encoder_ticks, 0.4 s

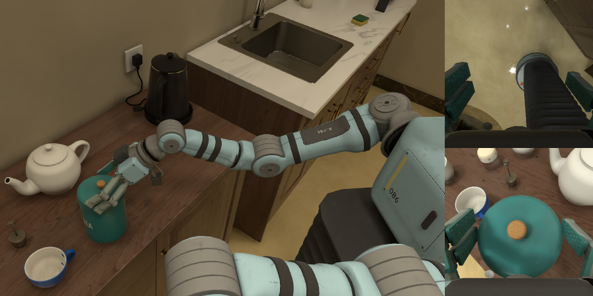R joints 56 6 53 10 -62 3, 703 -251 1002, 74 4 -67, -7 -99 -14, 110. L joints 102 0 12 0 -114 0, 551 212 1168, 0 0 -100, 0 -100 0, 120. Torso joints 372. Camera 600 368 1704, -22 -71 -67, -98 18 12
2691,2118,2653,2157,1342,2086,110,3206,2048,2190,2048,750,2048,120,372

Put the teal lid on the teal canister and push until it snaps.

2724,2108,2592,2123,1330,2079,100,3206,2048,2189,2048,750,2048,120,372
